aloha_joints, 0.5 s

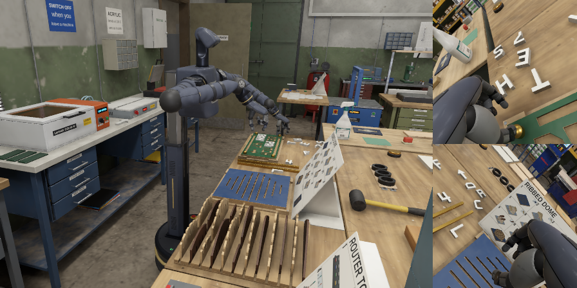R joints 82 86 -71 134 77 -66 35, 423 -292 272, 1 0 -100, 96 29 1, 19, tips 15 23 125, 15 71 125, 6 44 74, -10 40 66, -21 39 59. L joints 45 81 -73 106 40 -37 57, 494 432 54, 4 1 -100, -99 -11 -4, 17, tips 13 -24 123, 15 -70 126, 6 -43 74, -10 -40 66, -22 -39 60. Torso joints 781. Base. Camera 620 -1650 653, -27 91 -32, 96 29 2
[0.787, 1.409, -1.274, 1.848, 0.693, -0.647, 0.990, 0.18, 0.013, -0.024, 0.123, 0.015, -0.070, 0.126, 0.006, -0.043, 0.074, -0.010, -0.040, 0.066, -0.022, -0.039, 0.060, 1.425, 1.499, -1.244, 2.344, 1.337, -1.160, 0.603, 0.20, 0.015, 0.023, 0.125, 0.015, 0.071, 0.125, 0.006, 0.044, 0.074, -0.010, 0.040, 0.066, -0.021, 0.039, 0.059, 0.781, 0.000, 0.000, 0.000]

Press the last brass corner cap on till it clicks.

[0.746, 1.465, -1.275, 1.924, 0.620, -0.639, 1.075, 0.19, 0.015, -0.024, 0.124, 0.015, -0.069, 0.126, 0.006, -0.043, 0.074, -0.010, -0.040, 0.066, -0.021, -0.039, 0.059, 1.427, 1.495, -1.242, 2.341, 1.339, -1.164, 0.603, 0.20, 0.015, 0.022, 0.124, 0.015, 0.071, 0.125, 0.006, 0.044, 0.074, -0.010, 0.040, 0.066, -0.021, 0.039, 0.059, 0.780, 0.000, 0.000, 0.000]
